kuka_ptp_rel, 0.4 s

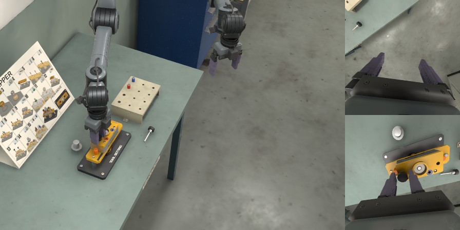R joints 21 12 27 62 -9 -86 -54, 501 -498 142, 0 0 -100, -56 83 0, 34. L joints 20 -8 -27 90 6 -112 22, 490 29 293, 0 0 -100, 0 100 0, 94. Torso joints 710. Base. Camera 1588 -898 1461, -58 38 -72, 47 88 8

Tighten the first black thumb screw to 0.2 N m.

R: PTP_REL {A1 0.76, A2 3.44, A3 0.13, A4 -3.26, A5 -22.14, A6 1.57, A7 -23.63}
L: PTP_REL {A1 -0.04, A2 0.03, A3 0.00, A4 0.05, A5 0.00, A6 -0.02, A7 -0.01}
